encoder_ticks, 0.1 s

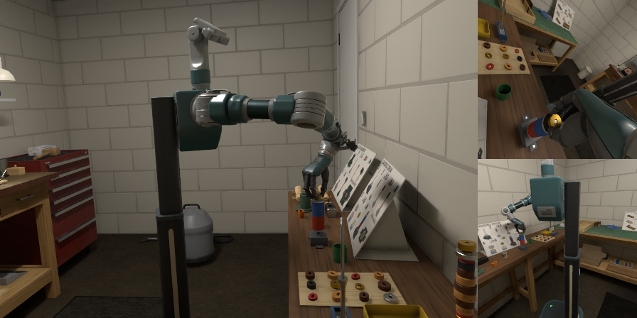R joints 89 45 -109 97 106 -101 -148, 421 -212 180, 0 0 -100, -94 -34 0, 21, tips 16 29 124, 24 63 125, 6 65 125, -10 40 63, -21 39 57. Torso joints 799. Base. Camera -111 -1448 515, 20 97 -14, 98 -21 -5
3057,2556,807,3157,3254,894,364,21,16,29,124,24,63,125,6,65,125,-10,40,63,-21,39,57,799,0,0,2048

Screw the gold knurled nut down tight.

3044,2608,828,3123,3353,971,550,6,17,45,119,22,55,123,6,56,121,-10,40,61,-20,40,56,798,0,0,2048
